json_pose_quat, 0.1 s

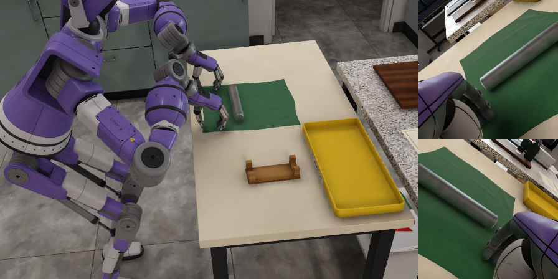R 446 -96 835, 0 0 -100, 100 0 0, 33, tips 15 23 124, 21 71 125, 4 71 125, -12 72 122. L 446 115 835, 0 0 -100, -100 0 0, 33, tips 15 -23 124, 21 -71 125, 4 -71 125, -12 -72 122. Base. Camera 449 -1270 1692, -1 79 -62, 100 -4 -7
{"right": {"position": [0.446, -0.096, 0.835], "rotation": [0.000, 0.707, 0.707, 0.001], "gripper": 0.033, "thumb": [0.015, 0.023, 0.124], "index": [0.021, 0.071, 0.125], "middle": [0.004, 0.071, 0.125], "ring": [-0.012, 0.072, 0.122]}, "left": {"position": [0.446, 0.115, 0.835], "rotation": [0.001, -0.706, 0.708, -0.002], "gripper": 0.033, "thumb": [0.015, -0.023, 0.124], "index": [0.021, -0.071, 0.125], "middle": [0.004, -0.071, 0.125], "ring": [-0.012, -0.072, 0.122]}, "base": [0.000, 0.000, 0.000]}

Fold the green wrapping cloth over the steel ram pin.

{"right": {"position": [0.448, -0.097, 0.833], "rotation": [0.000, 0.707, 0.707, 0.000], "gripper": 0.025, "thumb": [0.015, 0.027, 0.124], "index": [0.021, 0.067, 0.125], "middle": [0.004, 0.067, 0.125], "ring": [-0.012, 0.066, 0.122]}, "left": {"position": [0.448, 0.116, 0.832], "rotation": [0.000, -0.706, 0.708, 0.000], "gripper": 0.024, "thumb": [0.015, -0.028, 0.124], "index": [0.021, -0.066, 0.125], "middle": [0.004, -0.067, 0.125], "ring": [-0.012, -0.066, 0.122]}}
